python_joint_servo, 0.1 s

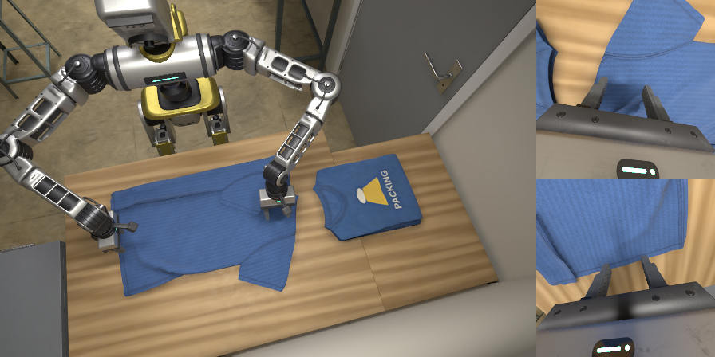R joints 81 52 -93 96 -101 76 -45, 480 -258 103, 10 1 -100, 100 2 10, 53. L joints 89 54 -108 102 -111 60 49, 504 259 98, 33 0 -94, -11 -99 -3, 61. Torso joints 440. Base. Camera 804 125 1223, -36 11 -93, 22 97 3
right.servo_j([1.410, 0.911, -1.625, 1.683, -1.755, 1.329, -0.789])
right.gripper.move(0.053)
left.servo_j([1.554, 0.947, -1.880, 1.786, -1.945, 1.046, 0.862])
left.gripper.move(0.061)
torso.move(0.440)
base.move(0.000, 0.000, 0.000)

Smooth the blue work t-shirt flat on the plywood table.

right.servo_j([1.417, 0.863, -1.626, 1.585, -1.741, 1.315, -0.839])
left.servo_j([1.536, 0.888, -1.863, 1.692, -1.958, 0.995, 0.820])
left.gripper.move(0.059)
